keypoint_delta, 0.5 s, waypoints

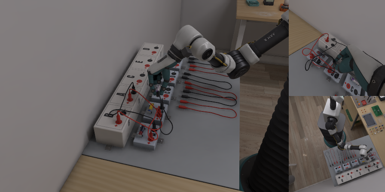R 41 605 777, -1 96 -28, -100 0 2, 0, tips 15 36 125, 16 58 126, 7 45 63, -10 43 56, -22 42 51. Base. Camera 1576, -1 63 78, 100 2 0

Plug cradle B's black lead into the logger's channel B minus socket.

R435530516493438396502438396t502520493i503482493m500500499r500499500l501499501 B500500500
